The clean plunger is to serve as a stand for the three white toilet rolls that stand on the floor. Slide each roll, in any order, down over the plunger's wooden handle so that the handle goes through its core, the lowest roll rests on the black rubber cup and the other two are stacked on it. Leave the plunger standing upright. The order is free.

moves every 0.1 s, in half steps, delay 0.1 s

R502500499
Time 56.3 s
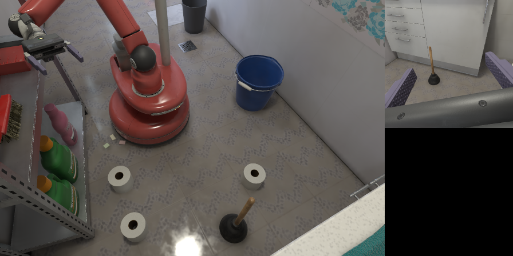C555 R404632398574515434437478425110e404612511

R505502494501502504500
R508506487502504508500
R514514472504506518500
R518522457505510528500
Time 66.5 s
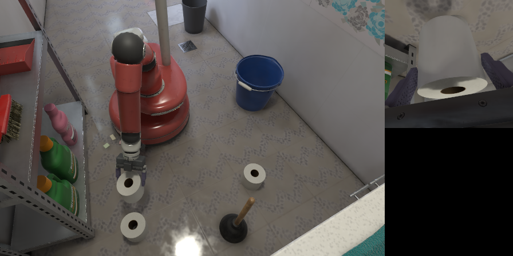C555 R441749349493583445599500488097e454619411

R554406453500482500500
R556408453500482500500
R561412455499484498500
R564414457499484498500
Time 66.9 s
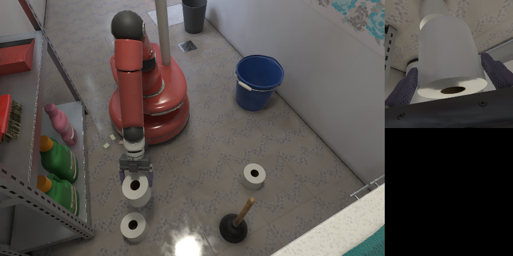C555 R453731339500584445600500501097e453610422

R569414459498482501500
R571414461498482501500
R577418465500484500500
R578422469499484498500
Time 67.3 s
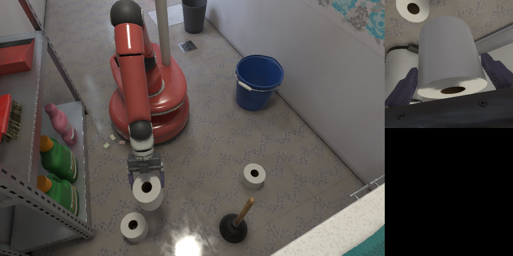C555 R468714331507584446599500513097e453606427

R586424473499482498500
R587426477500482500500
R593430481500484500500
R596436484497484499500
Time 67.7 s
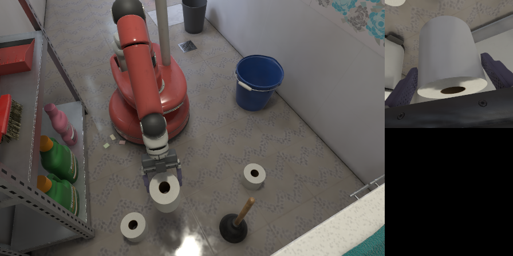C555 R486699326513584447597500525097e455605429

R599442487497484499500
R604448492500482500500
R608454495500482500500
R608460497499482498500
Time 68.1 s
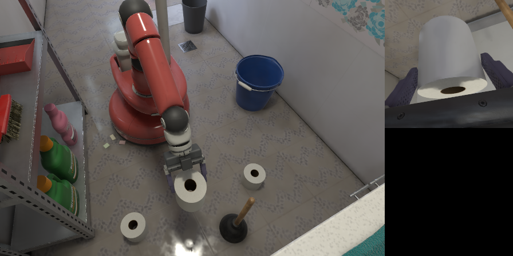C555 R507688324520584449593500536097e461607428

R613470498499484498500
R613478498500484500500
R615486497500482500500
R614492495499482498500
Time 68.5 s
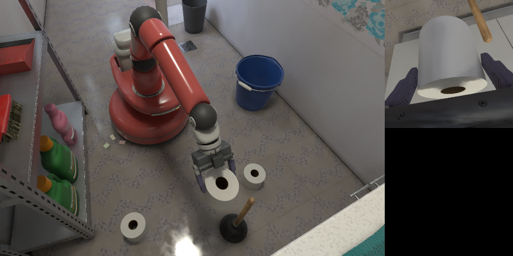C555 R531684324526584452588500547097e469612423

R611500492499484498500
R600506491497486499500
R575508493497490499500
R549504495
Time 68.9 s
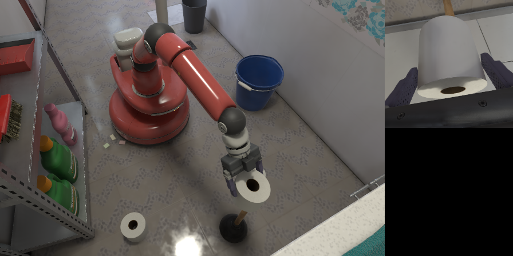C555 R552685322531584455583500556097e479621416

R522500497500498500500
hold
hold
hold
